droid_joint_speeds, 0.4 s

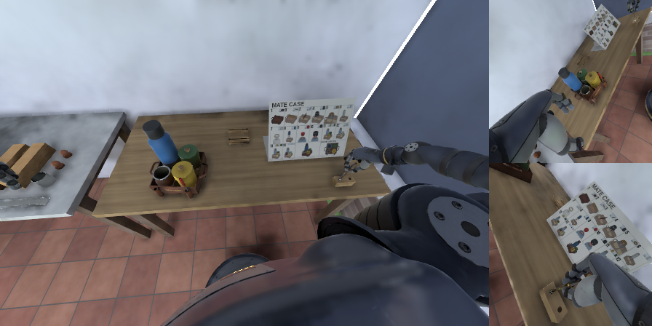R joints 90 114 -123 94 126 -29 -60, 290 -601 133, 0 0 -100, 98 20 0, 3, tips 15 37 124, 24 54 126, 6 56 125, -10 40 59, -21 40 54. L joints 113 87 -99 104 115 -72 -33, 455 389 401, 0 -1 -100, -64 77 0, 56, tips 15 -11 125, 24 -82 125, 6 -82 125, -10 -40 66, -21 -40 59. Torso joints 746. Base. Head -24 54. Camera 117 -30 711, 54 -24 -81, -41 -91 0

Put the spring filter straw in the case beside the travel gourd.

[-0.22, 0.12, 0.43, 0.16, -0.17, -0.18, 0.26, 1.00, -0.002, 0.002, -0.002, 0.000, 0.000, 0.000, 0.001, -0.001, -0.003, -0.002, 0.003, -0.002, -0.002, 0.001, -0.003, 0.00, 0.00, 0.00, 0.00, 0.00, 0.00, 0.00, 0.41, 0.000, 0.000, 0.000, 0.000, 0.000, 0.000, 0.000, 0.000, 0.000, 0.000, 0.000, 0.000, 0.000, 0.000, 0.000, 0.000, 0.000, 0.000, 0.000, 0.00, 0.00]
